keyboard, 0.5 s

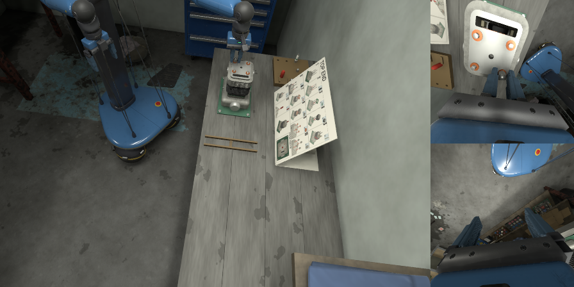R -405 853 894, 8 99 -6, 60 0 80, 94. L 156 834 938, 0 100 0, -100 0 3, 22. Base. Camera 1046, 7 86 51, 100 -8 0

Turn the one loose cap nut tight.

L> e7 x22
